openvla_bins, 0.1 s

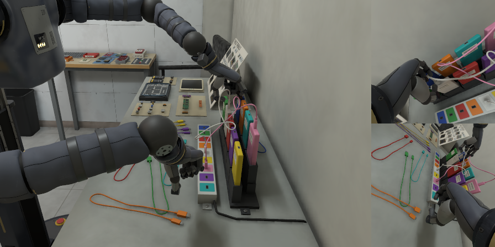R -9 147 681, 12 89 43, 30 -45 84, 14, tips 17 27 107, 17 68 108, 7 43 74, -10 40 66, -21 39 60. L 145 -73 946, 7 89 45, -100 7 3, 13, tips 18 -27 107, 17 -67 107, 6 -43 73, -10 -40 65, -22 -40 57. Base. Camera 1265, 1 -90 -44

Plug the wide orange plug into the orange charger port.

130 136 130 126 127 126 35 128 128 127 129 123 126 128 128 128 128 128 128 128 128 128 127 120 127 128 128 128 34 128 128 128 128 128 128 128 128 128 128 128 128 128 128 129 128 128 128
